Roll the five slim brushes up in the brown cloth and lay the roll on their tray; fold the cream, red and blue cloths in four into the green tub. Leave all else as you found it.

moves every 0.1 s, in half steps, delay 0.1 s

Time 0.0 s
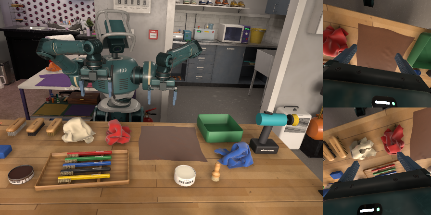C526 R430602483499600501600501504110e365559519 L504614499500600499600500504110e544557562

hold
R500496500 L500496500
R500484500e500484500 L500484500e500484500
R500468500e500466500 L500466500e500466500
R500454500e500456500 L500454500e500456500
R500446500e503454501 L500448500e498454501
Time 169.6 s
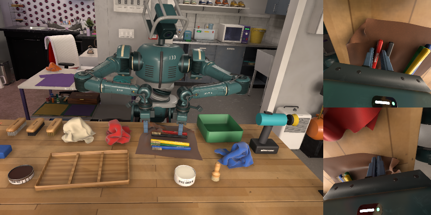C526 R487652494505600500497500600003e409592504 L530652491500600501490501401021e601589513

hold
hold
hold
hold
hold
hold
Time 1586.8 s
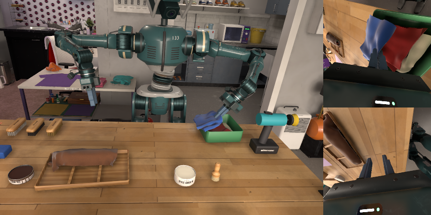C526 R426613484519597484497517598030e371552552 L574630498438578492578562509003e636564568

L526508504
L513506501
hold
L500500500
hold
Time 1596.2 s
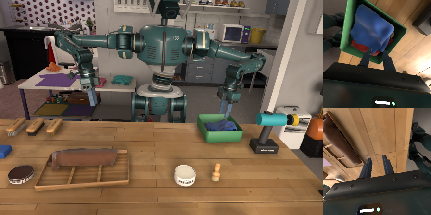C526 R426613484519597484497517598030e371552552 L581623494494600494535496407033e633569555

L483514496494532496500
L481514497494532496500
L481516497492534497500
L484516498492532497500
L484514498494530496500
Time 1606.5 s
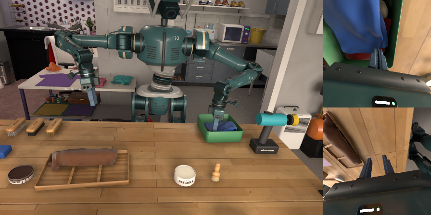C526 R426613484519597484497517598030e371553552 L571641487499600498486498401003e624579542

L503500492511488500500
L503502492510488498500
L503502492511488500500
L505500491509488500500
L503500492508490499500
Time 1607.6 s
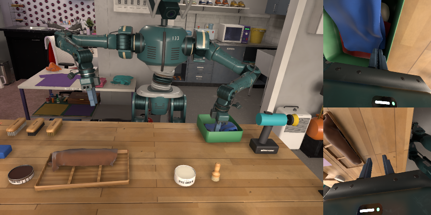C526 R426613484519597484497517598030e371553552 L573641484499599513503513401003e620581536

hold
L500500500500500500506
hold
L500500500500500500504
hold
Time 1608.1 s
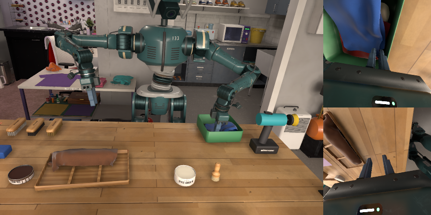C526 R426613484519597484497517598030e371553552 L573641484499599512503513401013e620581536

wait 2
L500494500
L501486497
L501478497497500499500
L501474497
L501470497
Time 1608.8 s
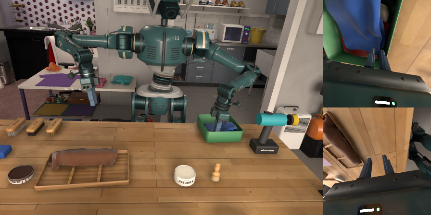C526 R426613484519597484497517598030e371553552 L573639484499599512503512401013e620580536

L499466498498500501506
L494460501496500502500
L488454503495498502505
L479446503492498506500
L473442503490500507506
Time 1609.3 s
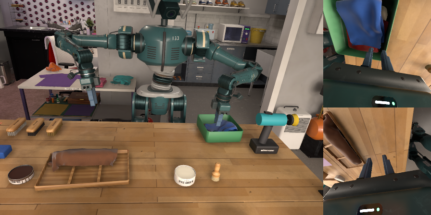C526 R426613484519597484497517598030e371553552 L571628483498600509503509400024e622577536

L469446503490500507500
L464452503490500507500
L459460505492500506500
L454466505492500506504
L445470504491500504500
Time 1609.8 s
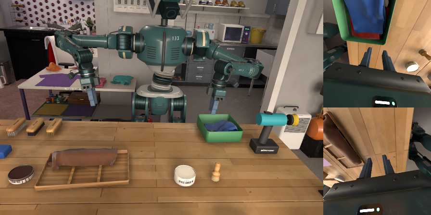C526 R426613484519597484497517598030e371553552 L562614484492600499503499400030e622574534

L437472506491500504500e478494470
L434474505491500504500
L433476506493500505504
L437478506493502505500
L443482505493502503500
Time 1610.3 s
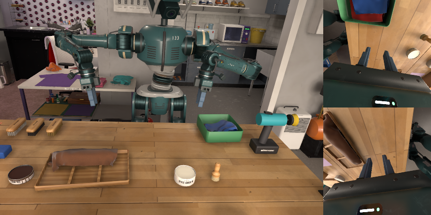C526 R426613484518597484497517598030e371553552 L545607486488599491504491400038e615573526

L452486506495500502500
L462488503496500502500
L478494501
L494498501
hold
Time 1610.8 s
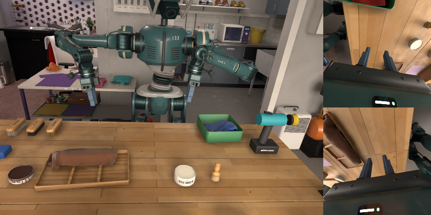C526 R426613484519597484497517598030e371553552 L534603487487598486503487401038e608573519

hold
hold
hold
hold
hold
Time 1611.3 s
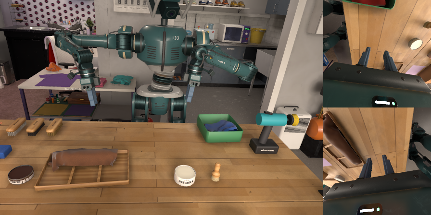C526 R426613484519597484497517598030e371553552 L534603487487598486503487401038e608573519

hold
hold
hold
hold
hold
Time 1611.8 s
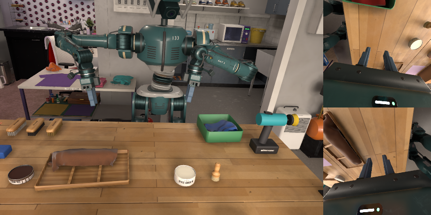C526 R426613484519597484497517598030e371553552 L534603487486598486503487401038e608573519

done
